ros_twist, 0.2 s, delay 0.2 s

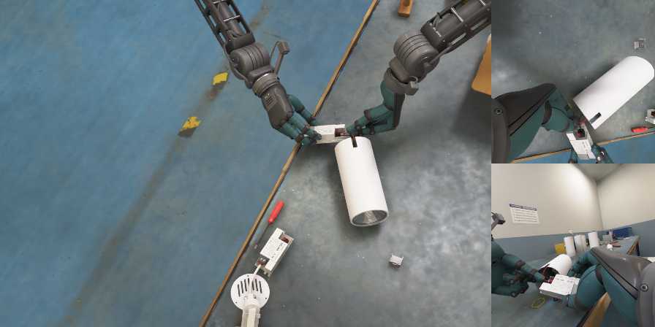R 484 205 46, 2 83 -56, 87 26 41, 34, tips 15 21 124, 24 70 125, 6 70 125, -10 44 56. L 458 289 60, 58 -69 -43, 7 -48 87, 0, tips 11 -42 125, 17 -50 125, 7 -44 68, -10 -41 60. Base. Camera 1242 498 1352, -42 -27 -87, -42 90 -8

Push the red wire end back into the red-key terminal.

right_twist: {linear: {x: 0.000, y: 0.000, z: 0.000}, angular: {x: 0.00, y: 0.00, z: 0.00}}
right_gripper: {position: 0.019}
right_thumb: {thumb_x: 0.000, thumb_y: 0.000, thumb_z: 0.000}
right_index: {index_x: 0.000, index_y: 0.000, index_z: 0.000}
right_middle: {middle_x: 0.000, middle_y: 0.000, middle_z: 0.000}
right_ring: {ring_x: 0.000, ring_y: 0.000, ring_z: 0.000}
left_twist: {linear: {x: 0.001, y: -0.014, z: -0.005}, angular: {x: 0.00, y: 0.00, z: 0.00}}
left_gripper: {position: 0.000}
left_thumb: {thumb_x: 0.000, thumb_y: 0.000, thumb_z: 0.000}
left_index: {index_x: 0.000, index_y: 0.000, index_z: 0.000}
left_middle: {middle_x: 0.000, middle_y: 0.000, middle_z: 0.000}
left_ring: {ring_x: 0.000, ring_y: 0.000, ring_z: 0.000}
cmd_vel: {linear: {x: 0.000, y: 0.000}, angular: {z: 0.00}}
